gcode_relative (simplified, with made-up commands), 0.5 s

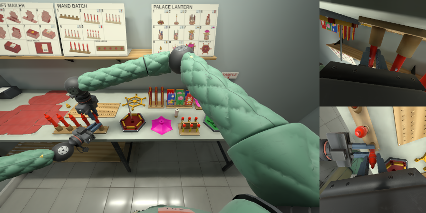R 634 314 137, 0 -1 -100, 96 -28 0, 22. L 629 317 74, 85 -52 -10, 53 85 0, 18. Base. Camera 145 -5 610, 74 -11 -67, -15 -99 1

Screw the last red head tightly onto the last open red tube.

T1 G91 G1 X-0.6 Y0.2 Z-5.9 A-0.1 B0.1 C-17.3 S18.0
T2 G91 G1 X0.0 Y0.0 Z0.0 A0.0 B0.0 C0.0 S0.0
